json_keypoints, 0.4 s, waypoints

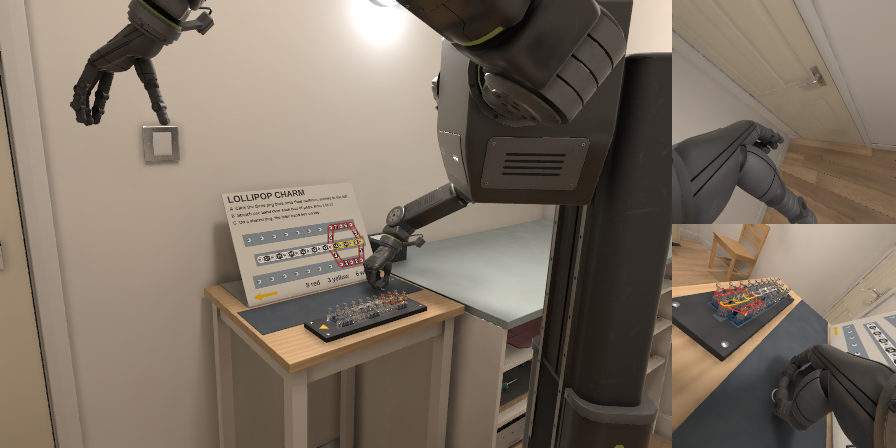R 207 -505 4, -4 5 -100, 77 64 0, 0, tips 15 35 91, 18 43 92, 6 38 54, -8 36 48, -18 35 43. L 568 70 461, 0 0 -100, -100 0 0, 81, tips 13 10 103, 18 -89 104, 3 -89 105, -11 -90 102, -24 -88 86. Base. Camera 238 682 466, 7 -97 -23, -100 -8 1
{"right": {"points": [212.6, -511.3, 124.1, 199.7, -511.4, 4.4, 215.1, -498.6, 4.4], "thumb": [14.8, 35.0, 91.2], "index": [17.6, 43.1, 92.1], "middle": [5.6, 37.7, 53.8], "ring": [-8.3, 35.7, 47.6], "little": [-18.5, 35.0, 43.3]}, "left": {"points": [568.7, 70.0, 580.7, 518.1, 70.3, 460.8, 618.7, 70.3, 460.6], "thumb": [12.6, 10.3, 103.3], "index": [17.7, -89.0, 104.3], "middle": [3.3, -89.5, 105.3], "ring": [-10.5, -90.1, 102.1], "little": [-23.6, -87.9, 85.7]}, "base": [0.0, 0.0, 0.000]}

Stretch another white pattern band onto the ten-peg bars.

{"right": {"points": [212.7, -511.3, 124.1, 197.3, -513.4, 4.4, 217.5, -496.7, 4.4], "thumb": [14.4, 26.4, 90.6], "index": [15.2, 53.3, 91.6], "middle": [5.6, 36.7, 62.0], "ring": [-8.2, 34.6, 52.3], "little": [-17.5, 32.8, 49.8]}, "left": {"points": [568.6, 70.1, 580.7, 518.0, 70.4, 460.8, 618.6, 70.4, 460.6]}, "base": [0.0, 0.1, 0.000]}
